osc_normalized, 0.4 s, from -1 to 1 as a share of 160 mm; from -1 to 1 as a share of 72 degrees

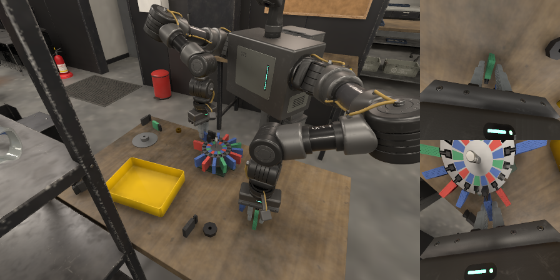R 377 -3 100, 0 0 -100, 100 9 0, 11. L 433 386 38, 0 0 -100, 64 -77 0, 25. Base. Camera 768 651 641, -43 -67 -60, -83 55 -1

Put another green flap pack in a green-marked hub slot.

[-0.002, 0.000, -0.162, 0.000, 0.000, 0.000, 1.00, 0.001, 0.000, -0.048, 0.000, -0.005, 0.000, 1.00, 0.000, 0.000, 0.000]
